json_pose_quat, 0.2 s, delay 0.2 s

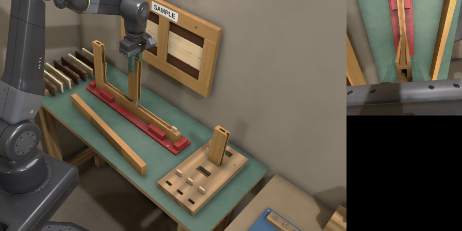R 545 -133 238, -1 0 -100, -95 32 1, 22. Base. Camera -413 -644 973, 70 25 -66, 40 -91 8
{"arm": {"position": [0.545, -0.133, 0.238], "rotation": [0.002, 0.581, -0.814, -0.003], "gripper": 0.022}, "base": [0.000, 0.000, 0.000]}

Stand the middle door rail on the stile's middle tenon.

{"arm": {"position": [0.545, -0.133, 0.236], "rotation": [0.001, 0.581, -0.814, -0.003], "gripper": 0.000}}
